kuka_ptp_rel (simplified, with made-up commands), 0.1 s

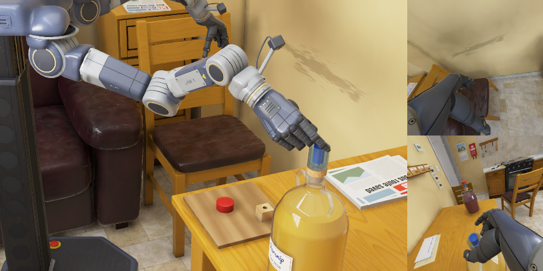R joints 19 79 39 54 -28 -62 46, 679 -603 389, 77 9 -63, 12 -99 0, 43, tips 15 7 125, 15 87 125, 6 43 74, -10 41 66, -21 39 59. L joints 43 96 -82 100 62 -103 103, 520 235 271, 3 -5 -100, -63 -77 2, 96, tips 15 12 123, 21 -106 124, 4 -106 125, -13 -107 122, -28 -104 102. Torso joints 549. Base. Camera 398 -1660 950, 4 88 -47, 100 -3 2

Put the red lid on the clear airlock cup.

R: PTP_REL {A1 -0.12, A2 0.57, A3 -0.21, A4 0.28, A5 -0.05, A6 -0.84, A7 -0.13}
R: GRIP(42.9)
